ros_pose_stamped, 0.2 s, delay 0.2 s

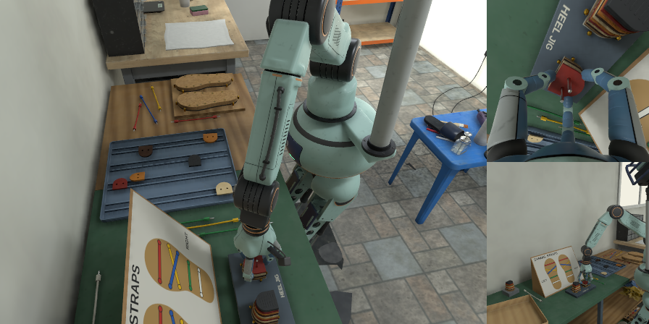R 328 393 48, 0 2 -100, 100 -3 0, 46, tips 0 -29 146, 28 16 147, -27 16 146. Base. Camera 460 800 797, -18 -70 -69, -97 24 0
pose: {position: {x: 0.3282, y: 0.3934, z: 0.0479}, orientation: {x: -0.718, y: -0.696, z: -0.009, w: 0.007}}
gripper: {position: 0.0459}
thumb: {thumb_x: 0.0000, thumb_y: -0.0293, thumb_z: 0.1464}
index: {index_x: 0.0276, index_y: 0.0164, index_z: 0.1467}
middle: {middle_x: -0.0271, middle_y: 0.0160, middle_z: 0.1462}
base: {forward: 0.0000, left: 0.0000, turn_left: 0.000}

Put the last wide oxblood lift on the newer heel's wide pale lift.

pose: {position: {x: 0.3282, y: 0.3935, z: 0.0472}, orientation: {x: -0.718, y: -0.696, z: -0.009, w: 0.007}}
gripper: {position: 0.0623}
thumb: {thumb_x: 0.0000, thumb_y: -0.0395, thumb_z: 0.1465}
index: {index_x: 0.0355, index_y: 0.0204, index_z: 0.1469}
middle: {middle_x: -0.0350, middle_y: 0.0209, middle_z: 0.1465}
base: {forward: -0.0001, left: 0.0000, turn_left: 0.000}
